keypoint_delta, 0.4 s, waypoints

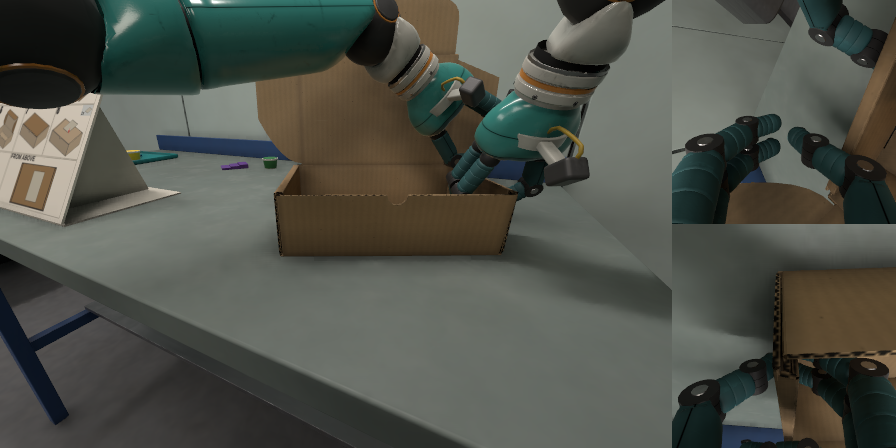R 187 117 340, -1 89 46, -100 0 -3, 4, tips 0 -9 142, 12 12 145, -12 11 145. L 223 55 409, 79 60 12, -59 80 -10, 5, tips 0 12 146, 12 -10 146, -12 -10 147. Base. Head 4 22. Camera 154, 0 38 93, 100 0 0

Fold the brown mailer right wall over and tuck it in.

R501503500496500500505500500t500509497i500494498m500491497 L491518501498504498503496499i500500500m500500500 B500500500 E500499
